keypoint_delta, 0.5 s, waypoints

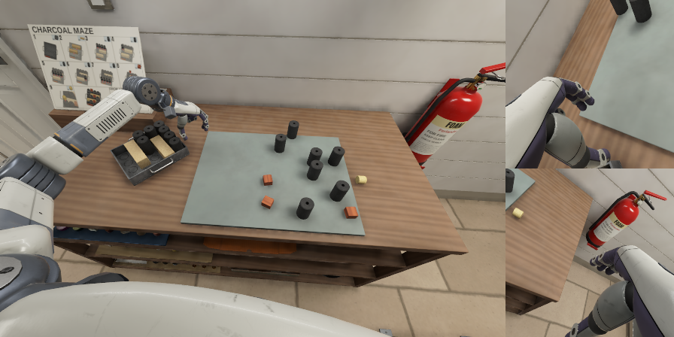R 569 337 122, 0 100 0, 21 0 98, 96, tips 15 -12 123, 21 106 124, 4 106 125, -13 107 122, -28 104 102. L -209 489 550, 0 100 -1, -74 -1 -67, 66, tips 15 -6 124, 23 -87 126, 6 -87 126, -10 -40 66, -21 -39 59. Base. Head 12 52. Camera 599, 0 79 61, 100 0 0

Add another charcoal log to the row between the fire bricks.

R500500500 L701503501497502499504500505t500500500i500499500m500500500r500500500l500500499 B500500500
